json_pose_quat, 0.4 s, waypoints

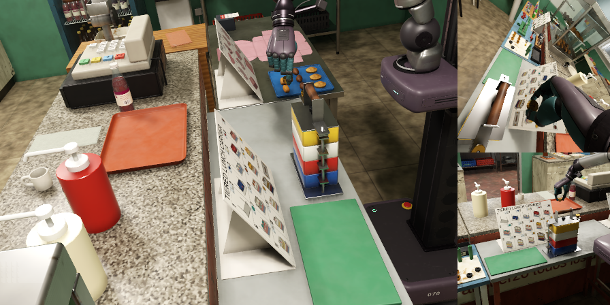R 505 171 352, 1 -1 -100, 27 96 0, 10, tips 15 29 124, 15 64 125, 7 44 63, -10 42 56, -22 42 51. Base. Camera 688 1254 872, 1 -83 -56, -99 7 -13
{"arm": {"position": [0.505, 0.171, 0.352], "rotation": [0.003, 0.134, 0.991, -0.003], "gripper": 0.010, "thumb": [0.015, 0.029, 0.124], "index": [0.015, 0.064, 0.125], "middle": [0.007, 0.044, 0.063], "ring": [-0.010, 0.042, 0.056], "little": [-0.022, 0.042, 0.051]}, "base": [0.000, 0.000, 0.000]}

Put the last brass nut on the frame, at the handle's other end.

{"arm": {"position": [0.447, 0.269, 0.342], "rotation": [-0.002, 0.129, 0.992, 0.002], "gripper": 0.000, "thumb": [0.016, 0.041, 0.121], "index": [0.017, 0.053, 0.122]}}
